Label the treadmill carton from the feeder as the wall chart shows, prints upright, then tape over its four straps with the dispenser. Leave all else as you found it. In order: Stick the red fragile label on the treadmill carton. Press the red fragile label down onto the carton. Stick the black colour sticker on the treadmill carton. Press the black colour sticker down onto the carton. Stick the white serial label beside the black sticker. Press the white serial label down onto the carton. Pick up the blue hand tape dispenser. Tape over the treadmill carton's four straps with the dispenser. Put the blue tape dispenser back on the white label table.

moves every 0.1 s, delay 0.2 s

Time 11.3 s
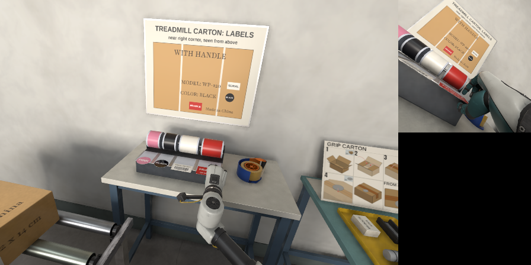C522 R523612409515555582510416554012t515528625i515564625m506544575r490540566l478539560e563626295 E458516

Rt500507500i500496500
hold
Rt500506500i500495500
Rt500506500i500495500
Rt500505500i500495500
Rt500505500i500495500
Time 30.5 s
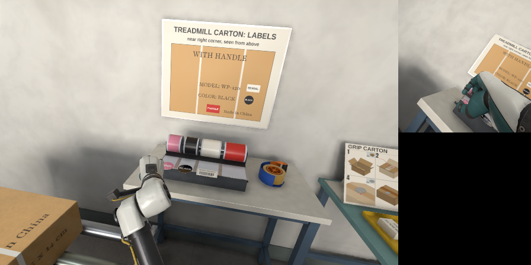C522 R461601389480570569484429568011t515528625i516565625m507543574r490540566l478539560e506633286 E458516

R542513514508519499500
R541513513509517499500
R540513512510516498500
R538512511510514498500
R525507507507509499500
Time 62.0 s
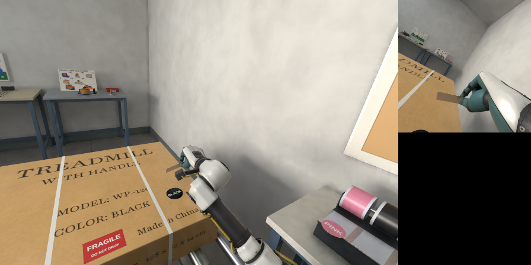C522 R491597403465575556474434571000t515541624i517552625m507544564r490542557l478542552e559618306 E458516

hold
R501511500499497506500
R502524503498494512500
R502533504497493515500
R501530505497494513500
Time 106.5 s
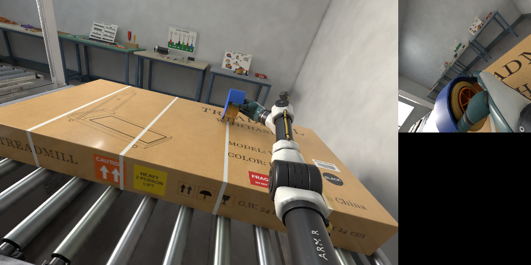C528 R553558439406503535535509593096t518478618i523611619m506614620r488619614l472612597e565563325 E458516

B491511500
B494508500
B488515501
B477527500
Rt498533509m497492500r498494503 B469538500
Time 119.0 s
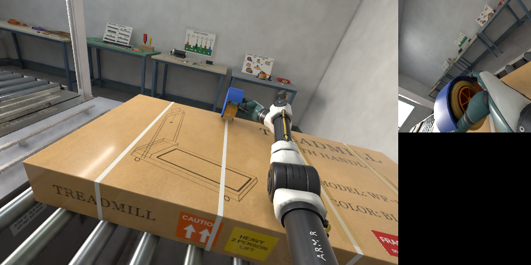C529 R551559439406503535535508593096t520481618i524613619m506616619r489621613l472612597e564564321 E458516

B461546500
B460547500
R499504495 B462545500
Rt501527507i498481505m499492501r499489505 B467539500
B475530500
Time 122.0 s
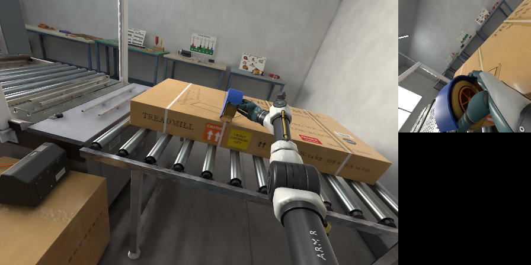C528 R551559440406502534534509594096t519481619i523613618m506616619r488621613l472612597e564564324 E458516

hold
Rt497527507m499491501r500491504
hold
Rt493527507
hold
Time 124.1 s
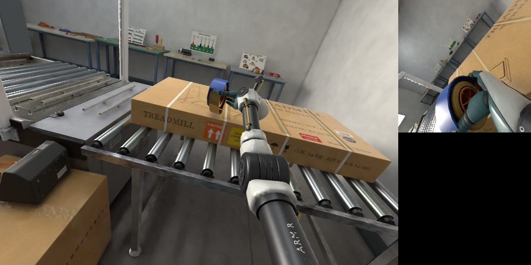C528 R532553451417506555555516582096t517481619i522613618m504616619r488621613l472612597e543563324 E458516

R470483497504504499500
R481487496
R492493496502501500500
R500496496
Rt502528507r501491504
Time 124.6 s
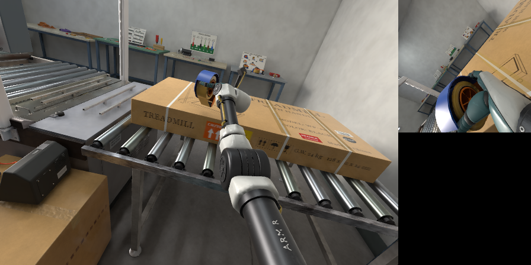C528 R520547453420504560560512579096t517481619i522613618m504616619r487621613l472612597e535560324 E458516

hold
B501499500
B504497500
B508494501
B513490501
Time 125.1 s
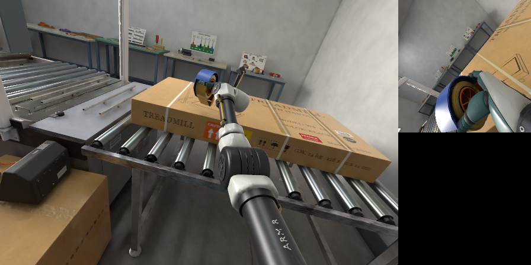C528 R520547453420503560560512579096t518482619i522613618m504616619r487621613l472612597e535560325 E458516

R499499497 B517486501
B522483501
B525480502
B530477502
B533474502
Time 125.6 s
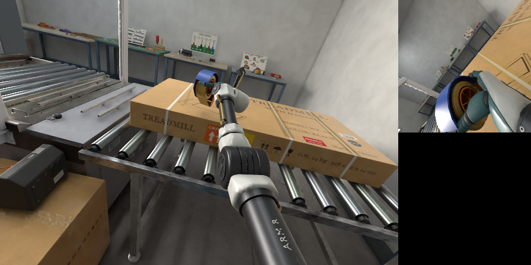C528 R520547453420503560560512579096t518482619i522613618m504616619r487621613l472612597e535560325 E458516

B536471502
B539468503
B542467503
Rm502490502r500491504 B545465503
B547464503
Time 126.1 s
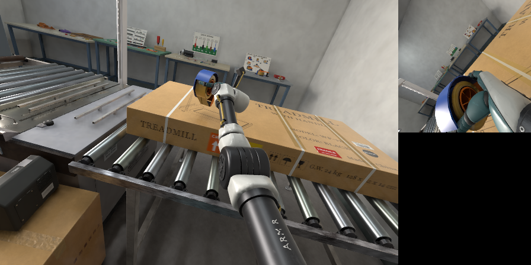C528 R520547453420503560560512579096t518482619i522613618m504616619r487621613l472612597e535560325 E458516

B548463504
B549461504
B549460504
B550460503
B550461503
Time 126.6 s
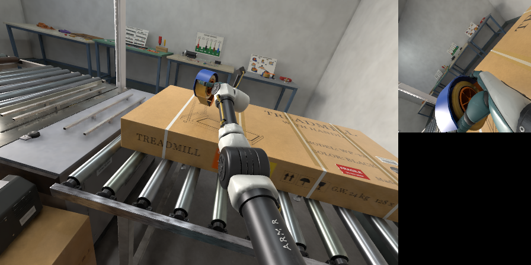C528 R520547453420503560560512579096t518482619i522613618m504616619r487621613l472612597e535560325 E458516

B550461503
B549462504
B548463503
B546464503
Rt500528507r501492504 B544465503
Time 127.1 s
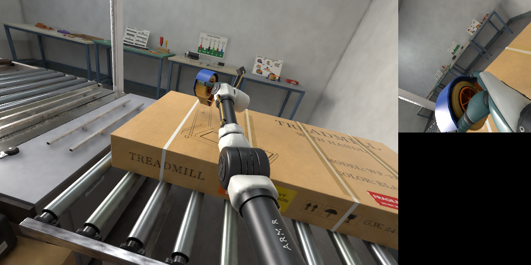C528 R520547453420503560560512579096t518482619i522613618m504616619r487621613l472612597e535560327 E458516

B542467503
B539469503
R500497494 B535472502
B532474502
B528478502
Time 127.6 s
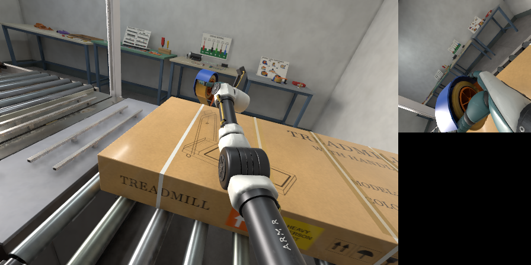C528 R520547453420503560560512579096t517482619i522613618m505616619r487622613l472612597e535560326 E458516

B525481502
B520484502
B516487501
B511491501
B507494500
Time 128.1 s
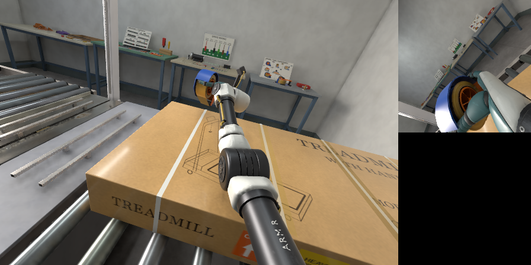C528 R520547452420503560560512579096t517482619i522613618m505616619r487622613l472612597e535561324 E458516

hold
R500497493
hold
hold
hold
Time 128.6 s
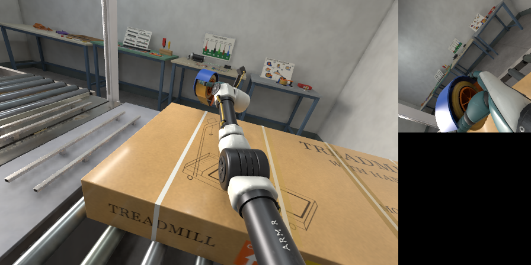C528 R520547452420503560560512579096t517482619i522613618m505616619r487622613l472612597e535562324 E458516

hold
R500497496
hold
hold
R500499495t502528507m500490501r501491504
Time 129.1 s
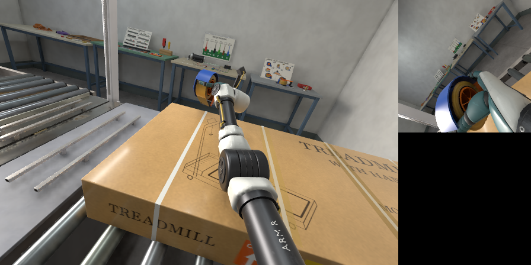C528 R520547453420503560560512579096t517482619i522613618m505616619r487622613l472612597e535562324 E458516

R503505496500499500500
R506513496500497500500
R509518496500496500500
R508519496500496500500
R507517496500497500500
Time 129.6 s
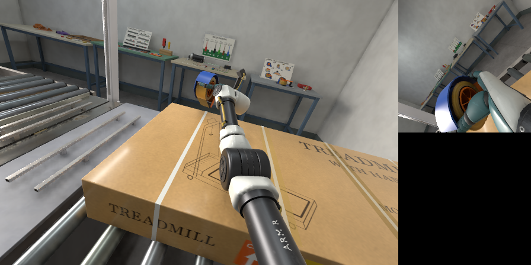C528 R521550453420503559559512580096t518482619i522613618m504616618r487621613l472612597e536561324 E458516

R504513494e506483501
R502509493500499500500e504492501
R500506493500498500500e503499499
R500507490499494500500e508508501
R500506486499489500500e513507500
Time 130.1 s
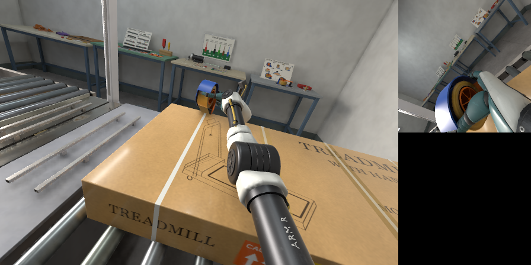C528 R523558453417503556555511582096t518482619i523613618m505616618r488621613l472612597e539557325 E458516

R501504482498486500500e518513500
R501504480498486500500e516516500
R500504484497490501500e512514499
hold
R499503494497498501500
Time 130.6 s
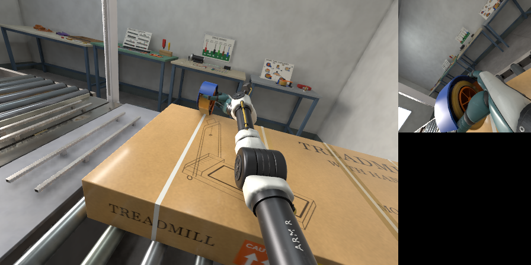C528 R524559449410503543543509590096t518482619i524613618m506616618r489622613l472612597e545561325 E458516

hold
hold
hold
Rt502529507r498491504 B498503500
B492511500
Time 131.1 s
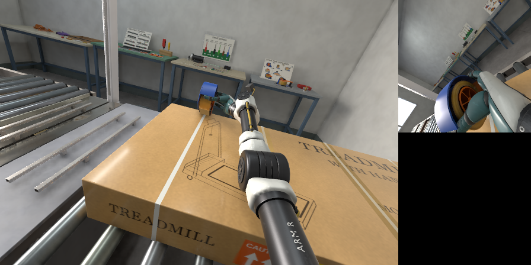C528 R524559447408502538539509592096t518482619i524613618m506616618r489622613l472612597e546561325 E458516

B483523500
B474534500
Rt503528507i496482505m497489502 B468543500
R498503491e500505500 B464548500
B463549500
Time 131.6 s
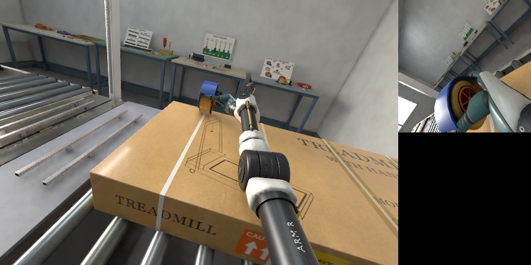C529 R524558447408502538538509592096t518482619i525613618m507616618r489622613l472612597e546561323 E458516

B464547500
B468542500
B475534500
B483523500
B492510500
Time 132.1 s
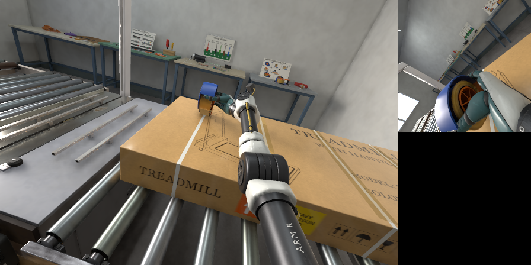C528 R524558447408502538538509592096t519482619i523613618m505616618r488622613l472612597e547562325 E458516

B494508500
B488515500
Rt500529508m499490502r499493503 B479528500
B470538501
B464546501
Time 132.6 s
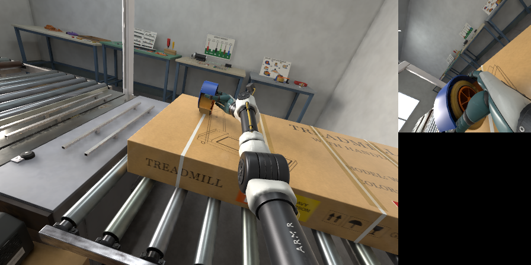C529 R524559447408502539539509592096t521481619i525613618m507616619r490621613l472612597e546562323 E458516

B462549500
B462549500
B465545500
B470539501
B477529501
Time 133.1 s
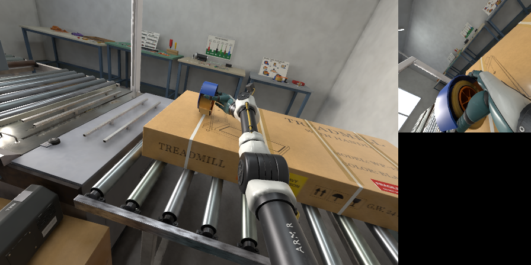C528 R524558447408502538538509592096t519481619i524614618m506617618r488622612l472612597e546562322 E458516

B486518500
B493509500
B493510500
B485520500
Rt499529507 B476532500
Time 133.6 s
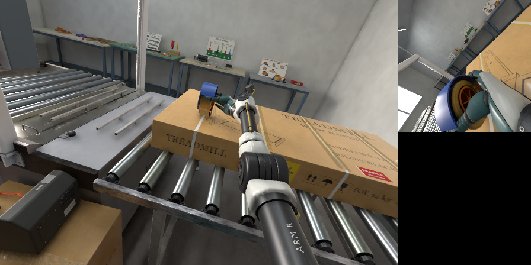C528 R524559447408502538538509592096t520481619i524614618m506617618r488622612l472612597e547562326 E458516

B468542500
B464547500
B462550500
B464547501
B468543500
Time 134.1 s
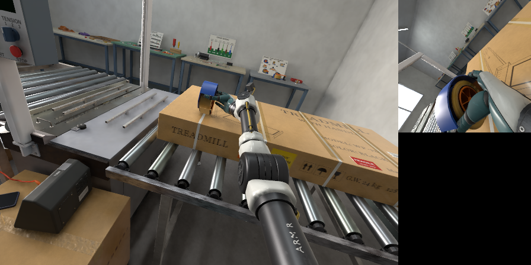C528 R524558447408503538538509592096t518482619i524614618m506617618r488623612l472612597e546562322 E458516

B474534500
Rt503527507m499488502r500491504 B482523500
B491511500
hold
hold
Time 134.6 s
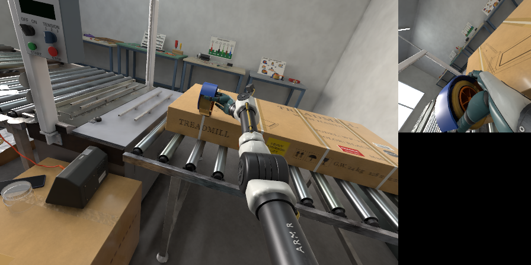C528 R524558447408502538538509592096t518482619i523614618m506617618r488623612l472612597e547562326 E458516

hold
Rt496528507
hold
Rt495528507i497480505
hold
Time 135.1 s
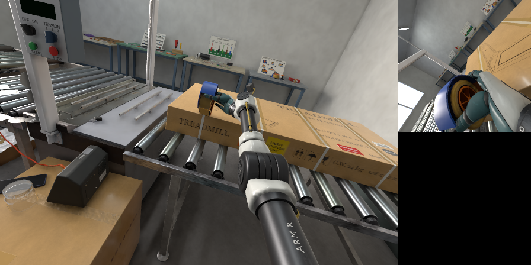C528 R524558447408503538539510592096t523482619i524614618m506617618r488622613l472612597e546562325 E458516

hold
R500493497500500500500t495528507
R499487496
R499479495
R499470492501500501500t498527507i500481506m502488502r503492503
R499451489505500502500
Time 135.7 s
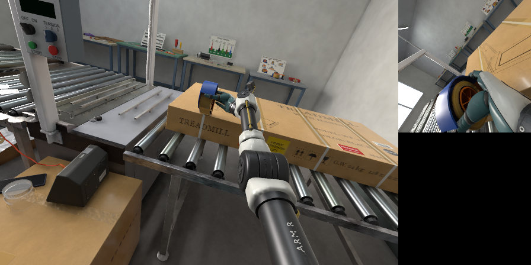C528 R524556446408503538539510592096t517482619i521614618m504617618r487622612l472612597e546562324 E458516

R499439487510499502500
R499437485513499500500
R499448483512498494500
R499467481511498485500
R500481480511498477500t502527507m500488502r501492503
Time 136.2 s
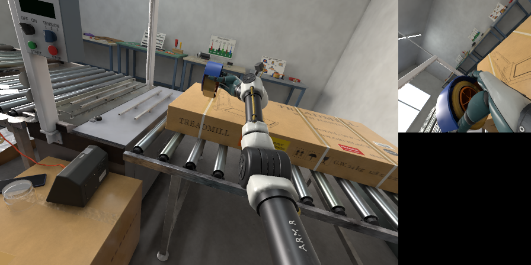C528 R524534443407498538538499593096t516482619i523614618m505617618r488623612l472612597e546559324 E458516

R500491478510498472500
R500493478510498470500
R500493478510498470500
R499494478510498470500
R499494478510498471500
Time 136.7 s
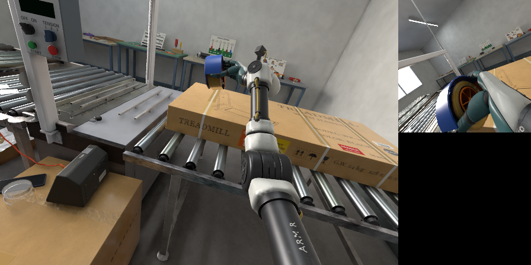C528 R524528435412529537528471591096t517482619i522614618m504617618r488622612l472612597e548561324 E458516

R499494477510498471500
R499494476509498471500
R499494476509498471500
R498494476509499471500
R498495475510499470500
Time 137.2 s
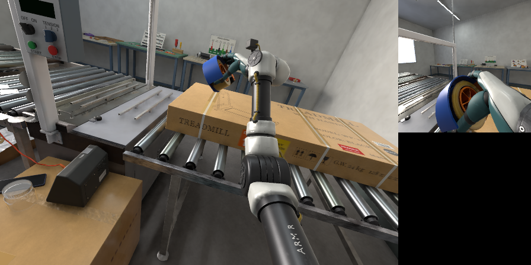C528 R524528426433562541506449586096t518482619i522614618m504617618r488622612l472612597e549564324 E458516

R498495474510499470500
R498496475509499472500
R499497483506499481500
R499497491
hold
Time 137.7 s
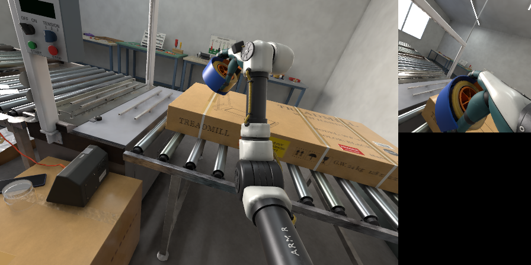C528 R524528415468579552477440577096t519481619i522614618m505617618r488622612l472612597e546568324 E458516

hold
R500497498
B501500499
B502498495
B505495489
Rt498527507m501489502r501493503 B508493483
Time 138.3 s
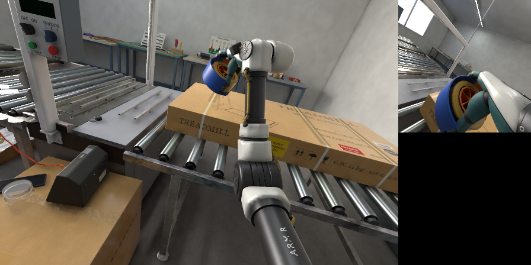C528 R524528415469580552476441577096t519481619i522614618m505617618r488622612l472612597e545568324 E458516

B511490477
B514488471
B517485465
Rt497526507 B519483460
B521480455
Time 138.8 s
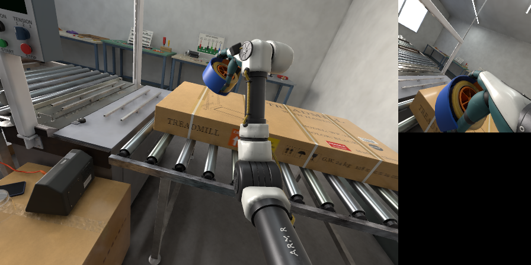C528 R524528415469580552476441577096t519481619i522614618m505617618r488622612l472612597e547568325 E458516

B524477449
B526476444
B527474440
B529471435
B532469430
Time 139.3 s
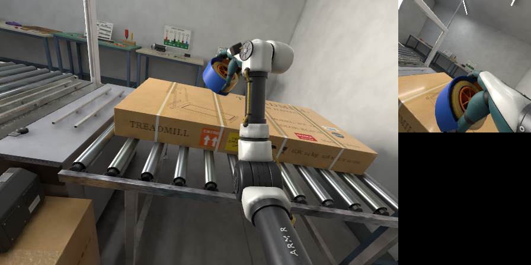C528 R525528415469580552476441577096t518481619i522614618m505617618r488622612l472612597e546568324 E458516

B534468426
B535466424
B536464421
B537463418
B538462414
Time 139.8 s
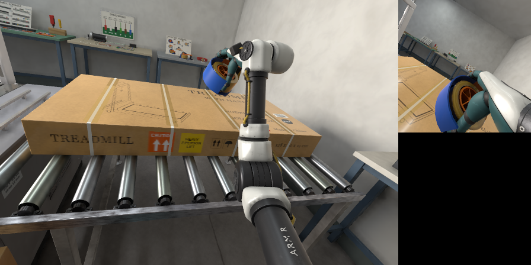C528 R525528415469580552476441577096t518481619i522614618m505617618r488622612l472612597e546568324 E458516

B539461413
B540460412
B540459410
B540459409
Rt497526507r501492504 B540459409
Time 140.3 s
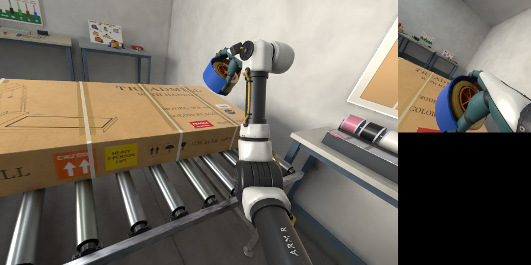C528 R525528415469580552476441577096t518481619i522614618m505617618r488622612l472612597e546568324 E458516

B541459408
B541459409
Rr501491504 B541459409
B540460410
B539461412
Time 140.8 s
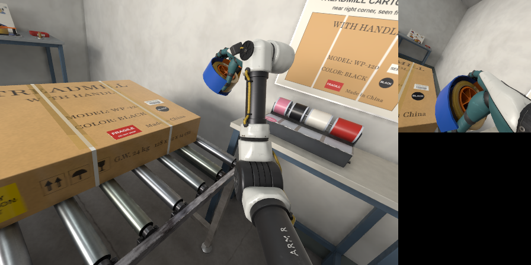C528 R525528415469580552476441577096t518481619i522614618m505617618r488622612l472612597e546568324 E458516

B539462414
B538462416
B536464420
B535465423
B533467426
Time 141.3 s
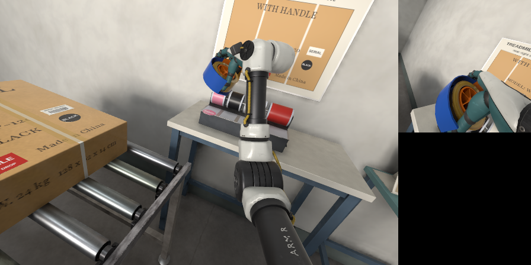C528 R525528415469580552476441577096t518481619i522614618m505617618r488622612l472612597e550568326 E458516

B532469431
B530471434
B529473438
B526475443
B525477447
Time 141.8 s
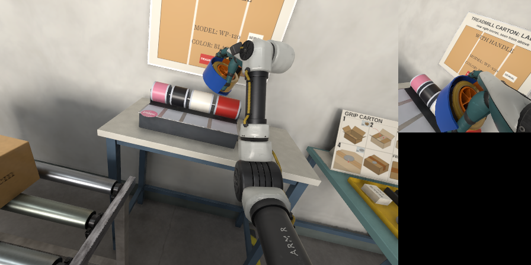C528 R525528414469580552476441577096t518481619i522614618m505617618r488622612l472612597e546568324 E458516

B522480453
B519482458
Rt499526507m500489502r501490504 B516485464
B514487469
B512490475
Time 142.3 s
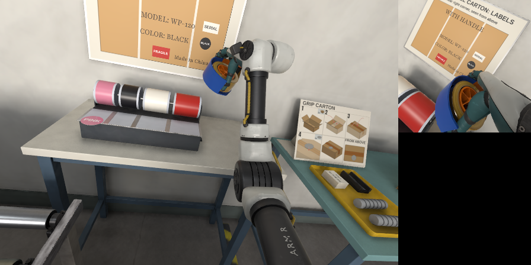C528 R524528414469580552476441577096t518481619i522614618m505617618r488622612l472612597e547568324 E458516

B509492481
B506495488
B503497494
hold
hold
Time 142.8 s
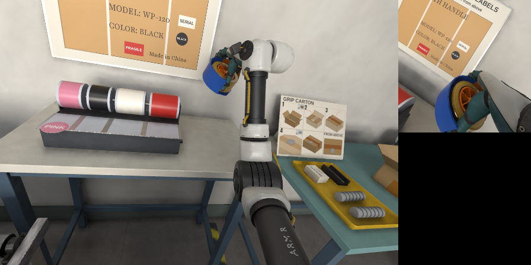C528 R524528414469580552476441577096t518481619i522614618m505616619r488621612l472612597e545568324 E458516

hold
hold
R500501499499500499500
R499519501495500496500
R499539503490501491500
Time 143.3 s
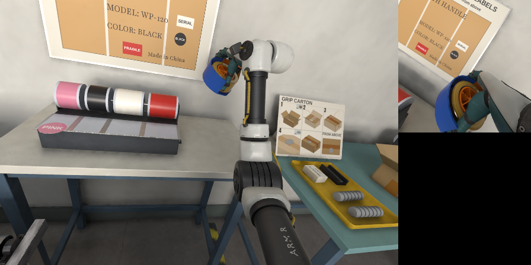C528 R524528415469580552476441577096t518481619i522614618m505616619r488621613l472612597e545568324 E458516

R498555505486501489500t497526507i500481505r501491504
R499558505485501488500
R499559503485500489500
R500558501485500489500
R500558499486500489500
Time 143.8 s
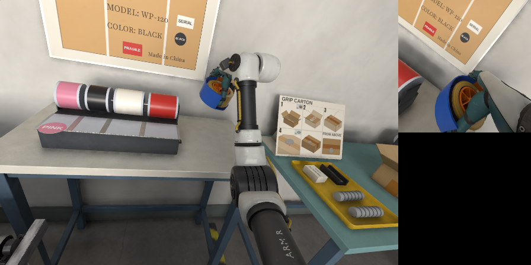C528 R524547417479590538471457585096t518481619i522613618m505616619r488621613l472612597e544572324 E458516

R500556499487500489500
R500548498491500493500
R500538498
R501527498
R501520498
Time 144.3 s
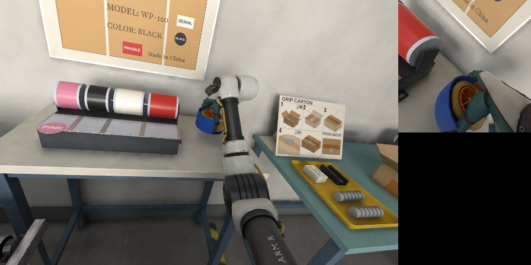C528 R525575417495598517465482592096t518481619i523613618m505616619r488621613l472612597e542579322 E458516

R501514498
R499509498
R499503498
hold
hold
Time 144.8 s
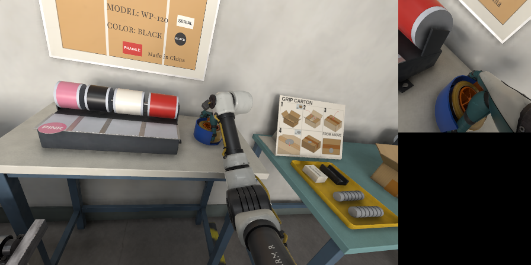C528 R525586417495599516466483592096t518481619i523613618m505616619r488621613l472612597e546586320 E458516

R500500498t499524508i500486505m501492502r501493503
Rt499506503i500495502m500497501r500498501
Rt499500499i500501499m500501499r500501499l500501499
Rt502500498i500502498m500503497r500503498l500503497
Rt502497498i500504497m500504496r500504496l500505495
Rt500488490i499512491m500509492r500505495l498510490
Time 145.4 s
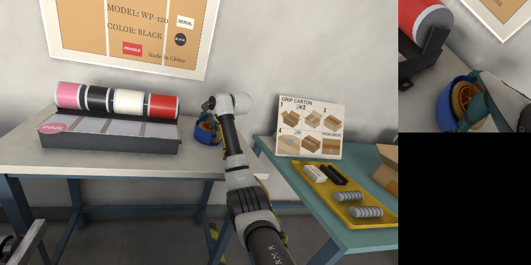C528 R525587417495599516465483592096t517477617i523616616m505619617r488624611l472612596e546586320 E458516

Rt495487488i498513490m499511492r500506494l498509491
R500498499i499509493m499508494l498507493
Rt496497493i499503498r500502498l499504496
hold
R500494498t501499497l500501499
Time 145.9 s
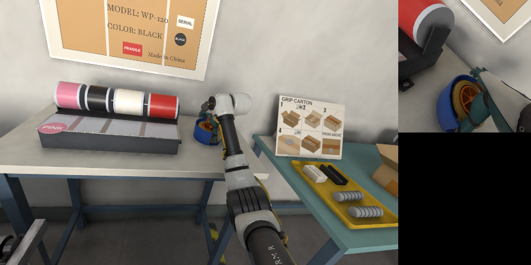C528 R525587417495599516466483592096t513464605i521629606m504630608r488631604l470624585e546586320 E458516

R500479498
R500461499t504497496
R500448498t504497498
R500445498501500500500t503498499
R500446499505500503500t502498500
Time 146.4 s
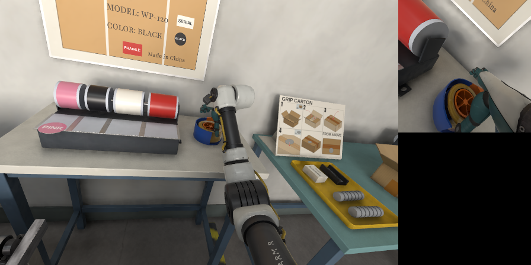C528 R525579417495599516466483592096t512466606i521629607m504630608r488631604l469625584e543582321 E458516

R500447500510501507500
R501448499514501510500
R501447498515501511500
R500447495515500511500
R500450493514500510500
